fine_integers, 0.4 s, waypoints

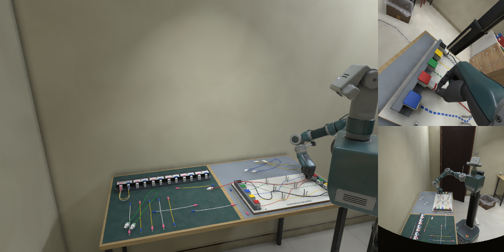R 231 -472 40, 1 2 -100, -74 67 1, 0, tips 15 43 124, 16 58 125, 7 45 63, -10 42 57, -22 41 52. Base. Camera 90 929 745, 55 -78 -29, -82 -57 -2
23143,-47184,3959,-12663,28618,179,0,1523,4339,12417,1586,5768,12530,658,4460,6307,-969,4160,5691,-2159,4055,5161,0,0,0

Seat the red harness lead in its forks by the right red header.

22501,-47863,3811,-12680,28716,138,0,1825,7116,11011,2098,3017,11174,654,4496,6291,-1070,4256,5593,-2136,4091,5118,-3,-3,-3
